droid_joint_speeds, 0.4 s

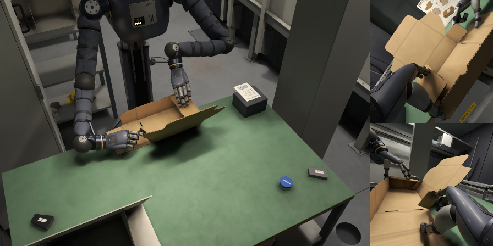R joints 39 23 -1 41 97 -96 -71, 570 -237 37, -17 72 -68, 47 66 58, 44, tips 17 11 125, 14 95 125, 6 44 74, -10 40 66, -21 39 59. L joints 45 26 -73 124 4 -91 57, 467 22 78, 26 9 -96, -92 33 -22, 96, tips 15 13 123, 22 -105 124, 4 -107 125, -12 -107 122, -28 -104 102. Torso joints 762. Base. Camera 1566 -479 1150, -63 30 -71, 43 90 0

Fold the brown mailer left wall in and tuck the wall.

[-0.13, -0.02, 0.05, 0.22, -0.04, 0.27, 0.47, 0.19, -0.004, -0.033, -0.010, 0.001, 0.011, 0.001, 0.000, 0.000, 0.000, 0.000, 0.000, 0.000, 0.000, 0.000, 0.000, 0.00, 0.00, 0.00, 0.00, 0.00, 0.00, 0.00, 0.00, 0.000, 0.000, 0.000, -0.003, -0.003, -0.001, 0.000, 0.000, 0.000, 0.000, 0.000, 0.000, 0.000, 0.000, 0.000, 0.000, 0.000, 0.000, 0.000]
